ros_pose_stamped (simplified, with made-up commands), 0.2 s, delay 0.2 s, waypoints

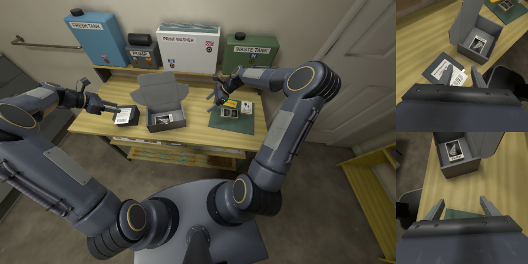R 557 -185 127, 12 60 -79, 98 -19 0, 86. L 584 297 173, 27 -62 -74, -90 -43 4, 44. Base. Camera 42 -14 674, 53 -11 -84, -21 -98 0
right_pose: {position: {x: 0.5575, y: -0.1855, z: 0.1268}, orientation: {x: -0.730, y: -0.602, z: -0.250, w: 0.205}}
right_gripper: {position: 0.0863}
left_pose: {position: {x: 0.5839, y: 0.2974, z: 0.1730}, orientation: {x: 0.793, y: -0.490, z: 0.298, w: 0.206}}
left_gripper: {position: 0.0439}
base: {forward: 0.0000, left: 0.0000, turn_left: 0.000}

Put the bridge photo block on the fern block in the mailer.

right_pose: {position: {x: 0.5466, y: -0.2854, z: 0.1168}, orientation: {x: -0.732, y: -0.600, z: -0.250, w: 0.204}}
left_pose: {position: {x: 0.5841, y: 0.2971, z: 0.1730}, orientation: {x: 0.792, y: -0.487, z: 0.304, w: 0.208}}
base: {forward: 0.0000, left: 0.0003, turn_left: 0.000}
